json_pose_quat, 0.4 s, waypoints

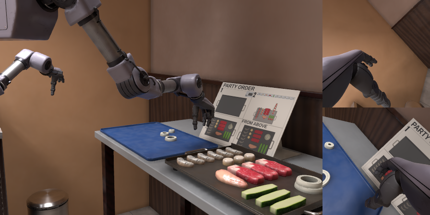R 580 -491 940, -1 0 -100, 95 -30 -1, 73, tips 15 3 125, 24 91 126, 5 90 125, -11 40 66, -27 38 59. L 513 238 1088, 39 28 -88, -86 -23 -45, 96, tips 15 12 123, 26 -105 124, 5 -106 125, -16 -106 122, -40 -102 103. Base. Camera -769 -827 1261, 92 36 -17, 36 -93 0
{"right": {"position": [0.580, -0.491, 0.940], "rotation": [0.002, -0.807, -0.591, 0.003], "gripper": 0.073, "thumb": [0.015, 0.003, 0.125], "index": [0.024, 0.091, 0.126], "middle": [0.005, 0.090, 0.125], "ring": [-0.011, 0.040, 0.066], "little": [-0.027, 0.038, 0.059]}, "left": {"position": [0.513, 0.238, 1.088], "rotation": [0.234, -0.780, 0.576, -0.077], "gripper": 0.096, "thumb": [0.015, 0.012, 0.123], "index": [0.026, -0.105, 0.124], "middle": [0.005, -0.106, 0.125], "ring": [-0.016, -0.106, 0.122], "little": [-0.040, -0.102, 0.103]}, "base": [0.000, 0.000, 0.000]}

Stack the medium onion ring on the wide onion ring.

{"right": {"position": [0.580, -0.492, 0.940], "rotation": [0.001, -0.807, -0.591, 0.002], "index": [0.025, 0.091, 0.126], "ring": [-0.012, 0.040, 0.065], "little": [-0.027, 0.037, 0.059]}, "left": {"position": [0.513, 0.236, 1.088], "rotation": [0.235, -0.780, 0.575, -0.076]}, "base": [-0.005, 0.016, 0.060]}
